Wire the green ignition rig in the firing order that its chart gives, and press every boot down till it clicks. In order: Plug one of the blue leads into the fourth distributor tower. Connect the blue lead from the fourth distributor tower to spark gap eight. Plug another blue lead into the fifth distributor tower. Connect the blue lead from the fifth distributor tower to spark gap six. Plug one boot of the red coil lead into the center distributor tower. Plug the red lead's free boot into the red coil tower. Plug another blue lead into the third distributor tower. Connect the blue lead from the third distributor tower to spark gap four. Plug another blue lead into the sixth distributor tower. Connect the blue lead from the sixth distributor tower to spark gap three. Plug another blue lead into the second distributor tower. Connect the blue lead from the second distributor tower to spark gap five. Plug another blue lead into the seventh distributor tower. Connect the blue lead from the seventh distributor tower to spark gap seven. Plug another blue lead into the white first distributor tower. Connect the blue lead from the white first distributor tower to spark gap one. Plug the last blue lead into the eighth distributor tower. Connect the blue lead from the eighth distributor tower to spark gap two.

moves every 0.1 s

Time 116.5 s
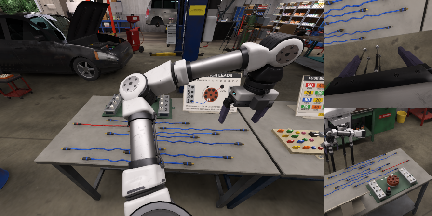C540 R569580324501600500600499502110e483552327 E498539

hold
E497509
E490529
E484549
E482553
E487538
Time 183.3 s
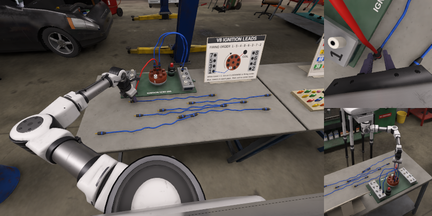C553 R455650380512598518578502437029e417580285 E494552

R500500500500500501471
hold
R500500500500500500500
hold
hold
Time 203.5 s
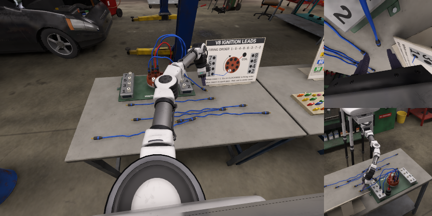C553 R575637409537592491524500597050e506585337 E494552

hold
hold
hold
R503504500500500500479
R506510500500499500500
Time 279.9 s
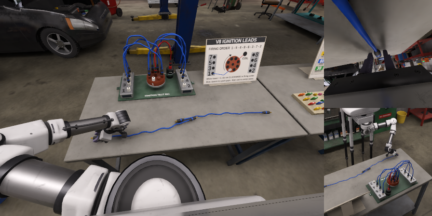C553 R411653316424565492511500401029e412560263 E494552

R501500500500500500471
hold
hold
hold
hold
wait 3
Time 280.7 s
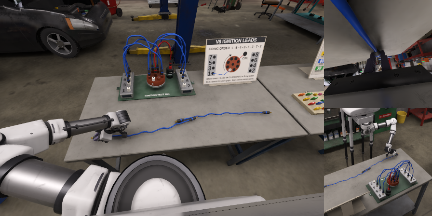C553 R412653316424565492511500401015e412560263 E494552

R500495500
R500489500501500499500
R503481504503498498500
R508475509506495495500
R517475519510491492500
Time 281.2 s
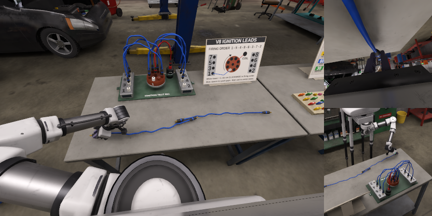C553 R413645318427568492514504401015e413556260 E494552

R525478529514488489500
R533482539517485486500e500507511
R538485546519484485500
R540487549520484484500
R540487550521483483500
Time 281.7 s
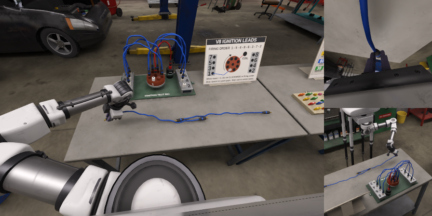C553 R429637336445584498540524412015e413561266 E494552

R539487549521483483500e501519519
R538486548521483483500e503517520
R537485547521483483500e503518518
R537484546522483483500e504519518
R537482545522483484500e504519517
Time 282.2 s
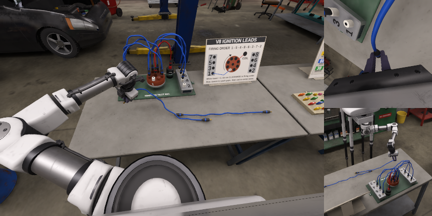C553 R452628364474594523577535446015e414571277 E494552

R537481546522483483500e506518519
R539480546521483483500
R539478546521483484500
R540478545521484484500
R538480545520485485500
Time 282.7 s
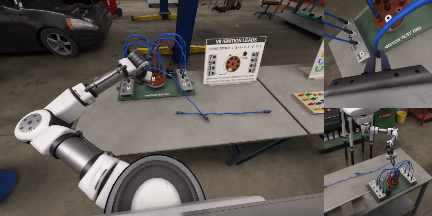C553 R473617388489585552597521486015e420580290 E494552

R534486542518486486500e516514526
R529492539516487488500e517514525
R520500533513490491500e514517518
R511508527510493493500e511519512
R504510519506496496500e507512507
